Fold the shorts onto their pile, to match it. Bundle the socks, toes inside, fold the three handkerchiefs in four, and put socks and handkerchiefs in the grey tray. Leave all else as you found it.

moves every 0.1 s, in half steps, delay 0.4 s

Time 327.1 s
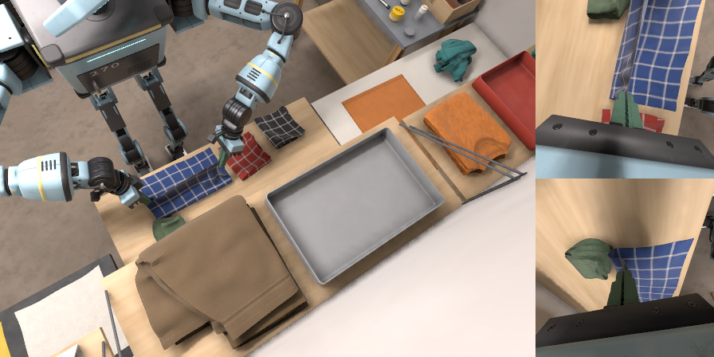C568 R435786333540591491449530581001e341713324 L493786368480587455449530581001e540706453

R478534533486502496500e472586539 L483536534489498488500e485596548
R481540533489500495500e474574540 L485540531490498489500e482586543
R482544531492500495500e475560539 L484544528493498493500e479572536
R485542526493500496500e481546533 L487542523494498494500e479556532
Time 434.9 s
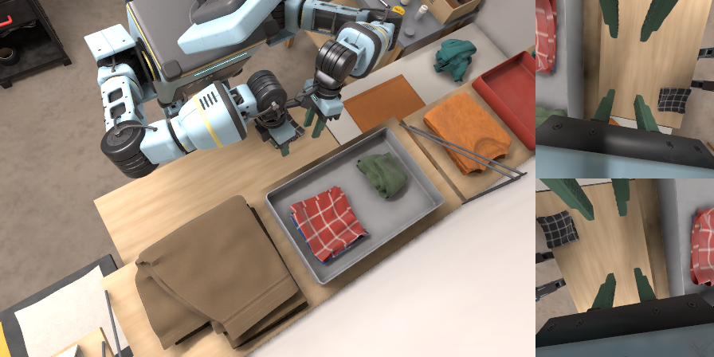C568 R536710350527596488551475418033e452677328 L556710363494595470460525588034e606687434

R519582551507500504500 L520582549508498503500
R518584550507500504500 L519582548508498503500
R516584549507500504500 L517582547508498505500
R514582548508500505500 L514584548508498505500
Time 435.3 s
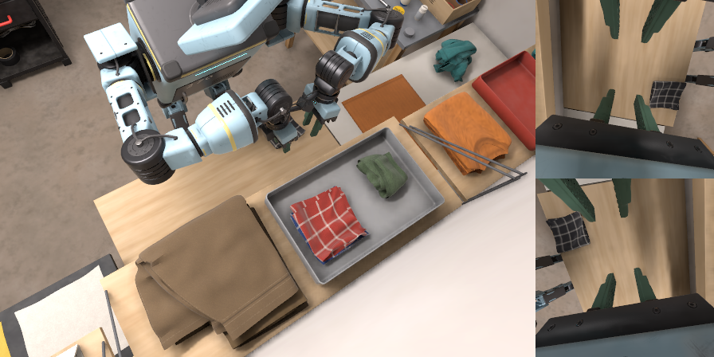C568 R540729362524597494552482417033e459686328 L560729375492597476457518588034e612696445

R512584548509500504500e533544515 L512586548509496504500
R510584547509500504500 L509586549509496504500
R508584546508500505500 L509584549509498504500
R507584548508500505500 L509584549508500505500
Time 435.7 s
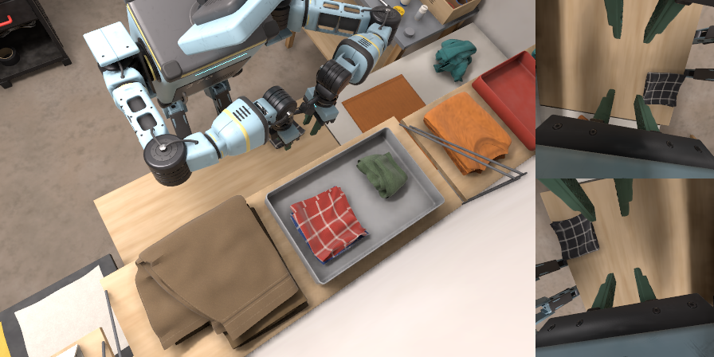C568 R544747373520598499553488416033e468695330 L564747385489598482455511589034e615706457

R509582549509500504500 L508584546507498504500
R507584548508500505500 L505586547508498503500e498520537
R504586545508500505500e526552526 L505586547509498504500
R503578543508500503500e520546525 L505580544508498505500
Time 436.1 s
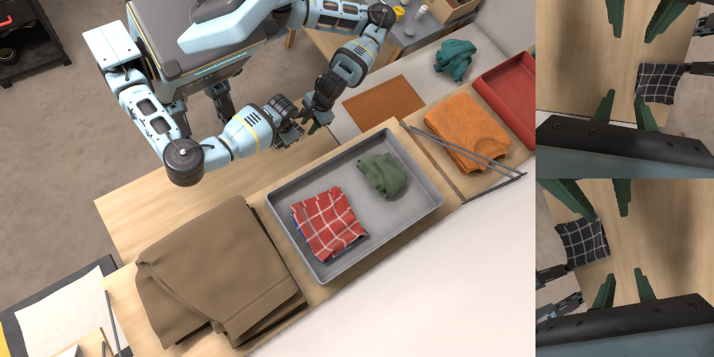C568 R546766383516598506553497415033e475706334 L566766396486598489453503588034e616714467

R503562533506500502500 L501564534507498504500
R502542523505500503500 L502542523
R501520510 L501520510
L499504502502500501500
